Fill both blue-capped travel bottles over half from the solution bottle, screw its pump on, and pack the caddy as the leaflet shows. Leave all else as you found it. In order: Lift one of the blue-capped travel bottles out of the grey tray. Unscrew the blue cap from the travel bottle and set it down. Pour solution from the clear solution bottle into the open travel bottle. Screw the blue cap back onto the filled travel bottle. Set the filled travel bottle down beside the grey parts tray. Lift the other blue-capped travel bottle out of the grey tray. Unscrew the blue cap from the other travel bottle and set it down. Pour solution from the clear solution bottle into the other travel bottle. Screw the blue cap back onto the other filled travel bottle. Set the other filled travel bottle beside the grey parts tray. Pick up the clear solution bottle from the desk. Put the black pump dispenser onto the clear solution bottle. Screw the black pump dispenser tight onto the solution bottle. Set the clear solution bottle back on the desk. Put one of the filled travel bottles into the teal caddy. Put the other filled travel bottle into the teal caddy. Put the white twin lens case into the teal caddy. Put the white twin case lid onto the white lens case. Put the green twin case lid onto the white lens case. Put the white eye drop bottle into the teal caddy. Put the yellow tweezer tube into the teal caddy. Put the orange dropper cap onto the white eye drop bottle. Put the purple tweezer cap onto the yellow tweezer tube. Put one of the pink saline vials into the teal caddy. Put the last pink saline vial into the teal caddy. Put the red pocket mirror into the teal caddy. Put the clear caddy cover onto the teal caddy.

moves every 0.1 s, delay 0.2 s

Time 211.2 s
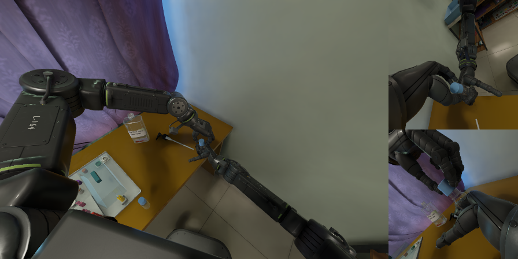C549 R497634334400508505504490599029t513488603i517531556m505530555r491527550l480533546e583618250 L508618334499600505402498517029t512481604i520440606m505440605r491466555l482467550e420550316 E514549

L499500499500496500500t500498500i500503500m500502500
L500500499499492500500t501493499i500504499m500503499l500500499
L500500499497478500500t501487497i499505498m500504498r500500498l500500498
L500500499495462500500t502483495i499508497m500507497l501500498e498486498
L500499498493448499500r500500498l501500498e493501497
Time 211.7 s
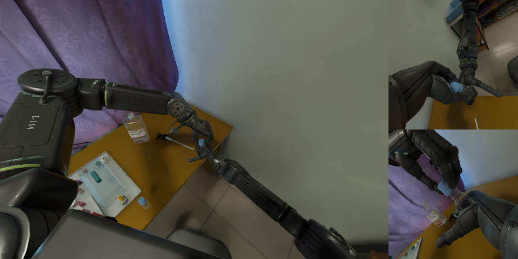C549 R497634334400508505504490599029t513488603i517531556m505530555r491527550l480533546e583618250 L508618334498600504401498510020t513477604i520445605m505444604r491466555l482467550e420548316 E514549

L500499499492440499500t502484495i499509498m500508498r500500498l501500498e492518498
L500499500491435498500t503485495i499509498r500500498
L500499501492432498500r500500498l500500498
L500499501492430498500m499509497r500500498l500500498e522510509
L500499500491430499500e533498513
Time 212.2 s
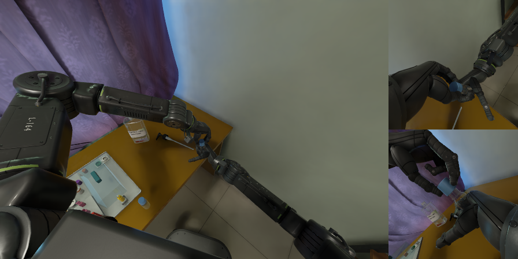C549 R497634334400508505505490599029t513488603i517531556m505530555r491527550l480533546e583618250 L508618334501600491425495434017t511475604i520446605m506445605r491466551l483467547e418553316 E514549

L500499499491430499500t504484495r500499498l500499498e546475515
L500499498491430500500e556458513
L499499499493440500500e554454507
L498499499496463501500m500507497r500499498l500499499
hold
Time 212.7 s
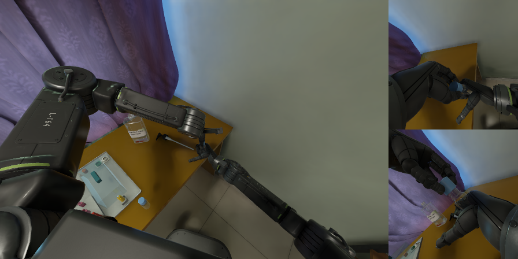C549 R497634334400508505505490599029t513488603i517531556m505530555r491527550l480533546e583619250 L509618334518597486519483403016t512475604i520446605m505446605r492465549l482466544e436543321 E514549

L498498499499495501500
L499499499
hold
hold
hold
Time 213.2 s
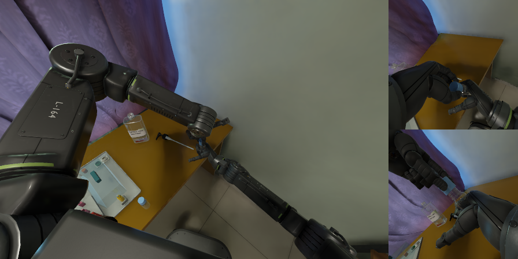C549 R497633334400508505504490599029t513488603i517531556m505530555r491527550l480533546e583618250 L508617334521597488541480411016t513475604i520446605m505446605r492464547l482466543e440539321 E514549

L500499499
L499496499e502494499
L499494499e500492499
L499493498e502489498
L499494498e500494499
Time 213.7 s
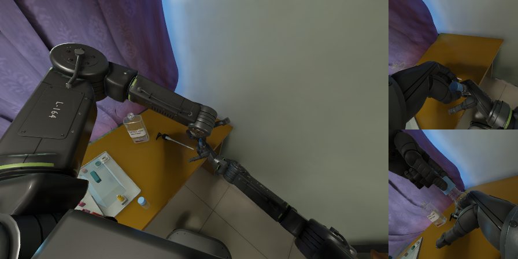C549 R497633334400508505504490599029t513488603i517531556m505530555r491527550l480533546e583618250 L508617334520597488541480411016t513475604i520446605m505446605r492464547l482466543e440539321 E514549

Le501496499
hold
hold
hold
hold
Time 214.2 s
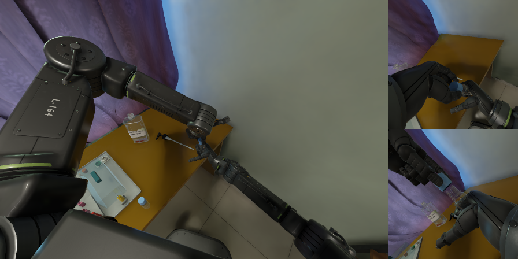C549 R497634334400508505504490599029t513488603i517531556m505530555r491527550l480533546e583618250 L508615334520597488541480411016t513475604i520446605m505446605r492464547l482466543e440536320 E514549

hold
hold
hold
hold
L492498495501506501500e493495498
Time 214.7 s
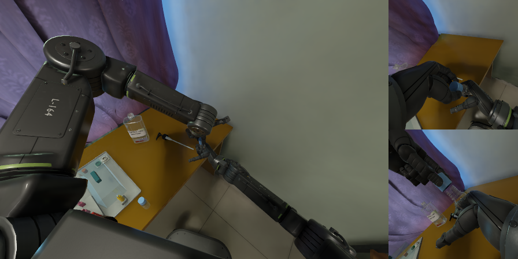C549 R497634334400508505504490599029t513488603i517531556m505530555r491527550l480533546e583618250 L508615334520597488541480411016t513475604i520446605m505446605r492464547l482466543e440536320 E514549

L482499490501512502500e482491495
L468510482502522503500e469496493
L458524478503530504500e459506491
L455534485503536504500e449520489
L457538498504540505500e441535485
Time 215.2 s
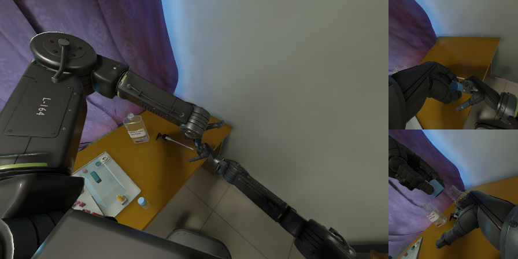C549 R497634334400508505504490599029t513488603i517531556m505530555r491527550l480533546e582618250 L502616331517598487530482406016t513475604i520446605m505446605r492464547l482466543e435534319 E514549

L462539520505540505500e441543481
L467539537505540504500e450544479
Re499500501 L473543544505537503500e465543482
L479547541505532502500e480540488
L487550527505522501500e495540495
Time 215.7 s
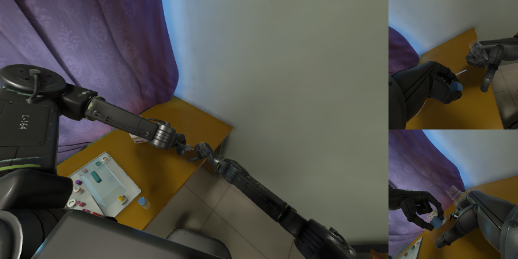C549 R497634334401508505504490599029t513488603i517531556m505530555r491527550l480533546e583618250 L483635335501599488467488406016t513475604i520446605m505446604r492464547l482466543e409551310 E514549

L494548513503512501500
L498542504502505500500
L500532500
L501519499
L501508499
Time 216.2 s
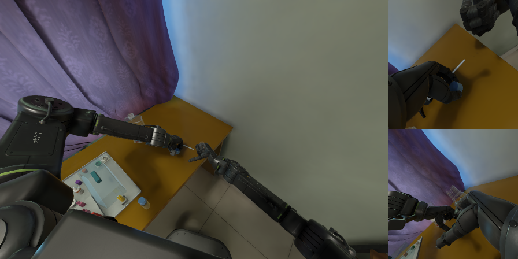C549 R497634334400508505505490599029t513488603i517531556m505530555r491527550l480533546e583618250 L478655345496600492444491418016t513475604i520446605m505446604r492464547l482466543e409566309 E514549

hold
hold
hold
L501501499
L501503499
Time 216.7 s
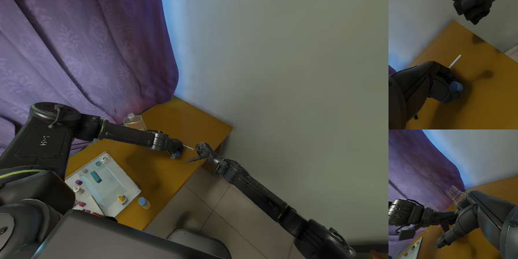C549 R497634334400508505504490599029t513488603i517531556m505530555r491527550l480533546e583618250 L478659345496600493444492418016t513475604i520446605m505446604r492464547l482466543e410567309 E514549

L501505499501500500500
L501505499
L501505499
L500499499
hold
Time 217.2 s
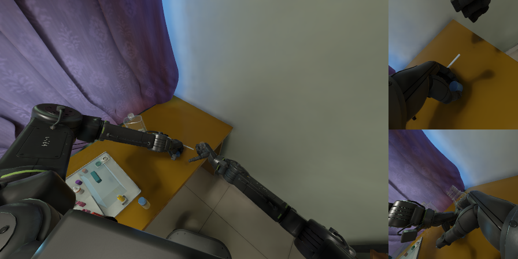C549 R497634334400508505504490599029t513488603i517531556m505530555r491527550l480533546e583618250 L478660345496600493444492418016t513475604i520446605m505446604r492464547l482466543e410569310 E514549

Lt501485495i498509497m501507497r500499500l500499500
hold
hold
hold
Lt501490497i499505498m500504498
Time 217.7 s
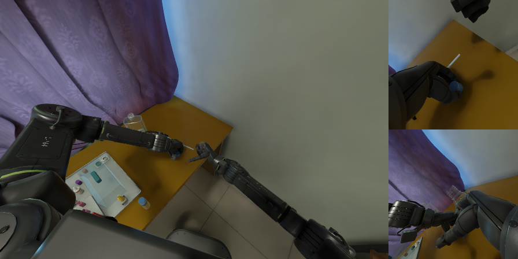C549 R497634334400508505504490599029t513488603i517531556m505530555r491527550l480533546e583618250 L478660345496600493444493418016t513475604i520446605m506446604r492464547l482465543e410569309 E514549

Lt500498500i500501500m500501500
Lt500501500i500499500m500499500
Lt500501500i500499500m500499500
Lt500502500i500498500m500498500
Lt500502500i500497500m500497500
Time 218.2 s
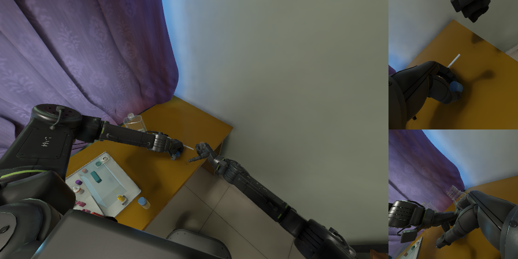C549 R497634334400508505504490599029t513488603i517531556m505530555r491527550l480533546e583618250 L478660345496600494444493418019t512477604i520445605m506445605r492464547l481465543e410569309 E514549

Lt500505500i500494500m500494500r500501502l500501502
Lr500501503
Lt500504500r500502505l501502504
Lr500500503l500501503
Lr500499503l500500503
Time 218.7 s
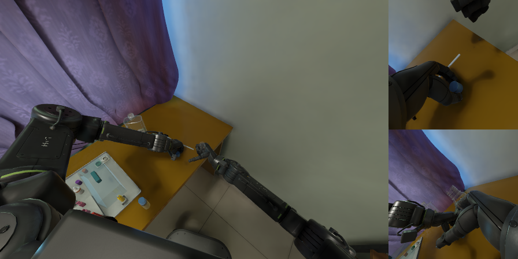C549 R497634334400508505504490599029t513488603i517531556m505530555r491527550l480533546e583618250 L478660345496600494444493418029t512481604i520439605m506439605r492465549l481465544e410569309 E514549

Lr500500502l500500502
hold
hold
L501494499r500500501l500500501
L501480499
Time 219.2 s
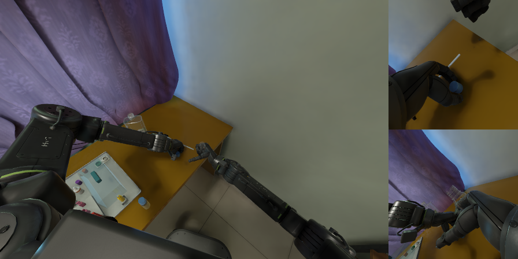C549 R497634334400508505504490599029t513488603i517531556m505530555r491527550l480533546e583618250 L478660345496600494444493418032t512483604i520438605m506438605r492465554l482467549e410569309 E514549

L500468499r500501501
L500462499r500501501l501501501
L500467499
L500480499
hold
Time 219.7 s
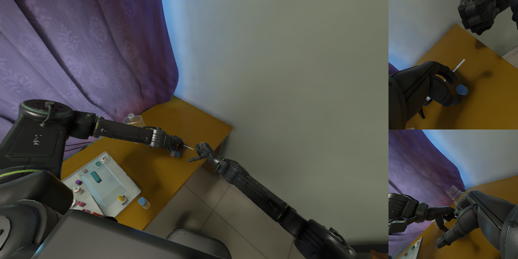C549 R497634334400508505504490599029t513488603i517531556m505530555r491527550l480533546e583618250 L478651345496600494444493417032t512483604i520438605m506438605r492466555l482467550e407564308 E514549

hold
L501499499
hold
hold
hold
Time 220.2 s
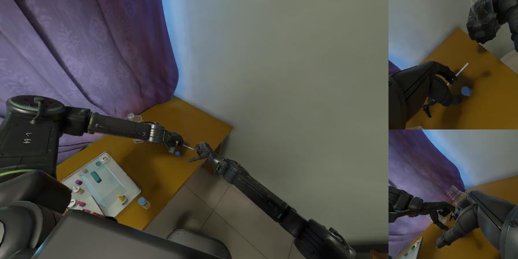C549 R497634334400508505504490599029t513488603i517531556m505530555r491527550l480533546e583618250 L478646345496600494444493418032t512483604i520438605m506438605r492466555l482468550e406561308 E514549

Lt501502501i500497501m499499501
Lt500509502i499489502m499493502r500501508l500500502
Lt500519501i498481501m499484502r499498527l501501517
Lt500523498i498479498m498477500r497468545l498485536
Lt501518497i498485497m498480499r497449537l494455535
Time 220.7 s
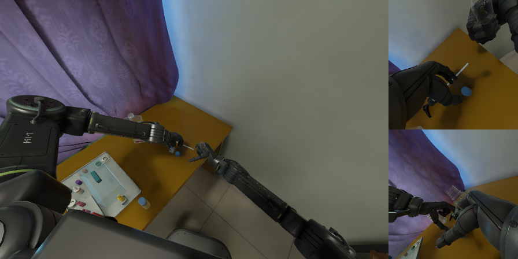C549 R497634334400508505504490599029t513488603i517531556m505530555r491527550l480533546e583618250 L479646345496600494444493418039t512486605i520433607m505436606r492467557l482468551e406561308 E514549

Lr499453517l492448517
Lr500471501l496465501
Lr501487498l500485495
L500499498r500494499
L493498491498497497500l501496498e492499494
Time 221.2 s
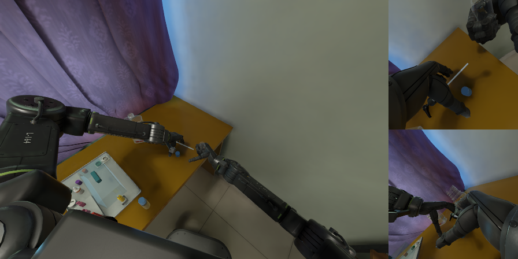C549 R497634334400508505504490599029t513488603i517531556m505530555r491527550l480533546e583618250 L479646345496600494444493418080t513510603i517411604m503411606r489416603l476419589e406561308 E514549

L483498481496494493500e478498483
L469497468494489487500l499496498
L459496459492485483500
L448496458491480478500
L440496463490477474500
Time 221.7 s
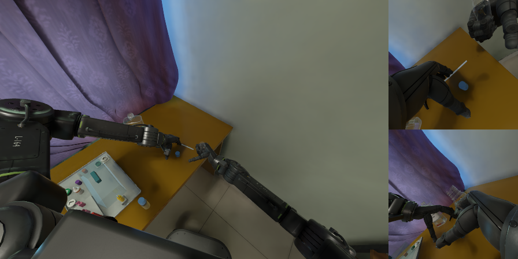C549 R497634334400508505504490599029t513488603i517531556m505530555r491527550l480533546e583618250 L473646339504599490449493414080t513511603i517411604m503411606r489410602l477413586e399561302 E514549

L434496473490474471500
L433495482491474469500
L442495492494478474500
Re499500501 L454495500497483480500e492486475
L465496504499488486500e496488492
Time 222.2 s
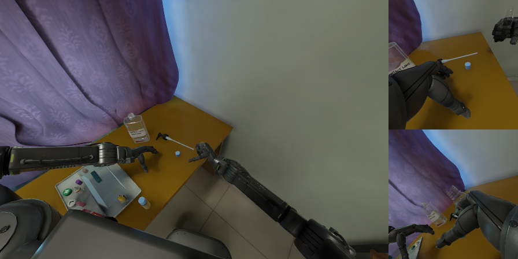C549 R497634334400508505504490599029t513488603i517531556m505530555r491527550l480533546e583618251 L449644325546587485479495402080t513511603i517411604m503411606r489410602l476412586e379559271 E514549

L471496506499490488500
L473495506499491489500
L465494510500489486500
L452492519501486481500
L444490529503485478500
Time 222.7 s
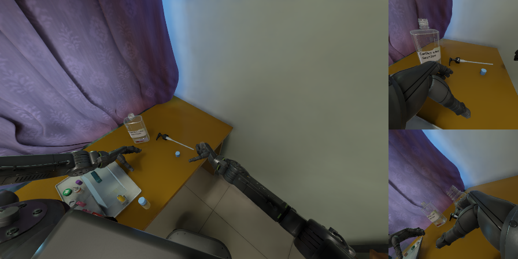C549 R497634334400508505504490599029t513488603i517531556m505530555r491527550l480533546e583618250 L433642326569572494498494400080t513511603i517411604m503411606r489410602l476412586e376555263 E514549

L442488536504486477500
L447487543505488478500
L452487548506490480500
L460488553506492483500
L468489555506494486500
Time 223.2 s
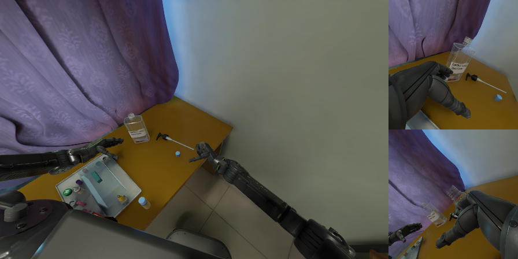C549 R498634334401508505505490599029t513488603i517531556m505530555r491527550l480533546e583618251 L411637340587547512516496401080t513511603i517411604m503411606r489410602l476412586e378558267 E514549

L484492549505496490500
L501497537504497493500
L510500522
L509501510
hold
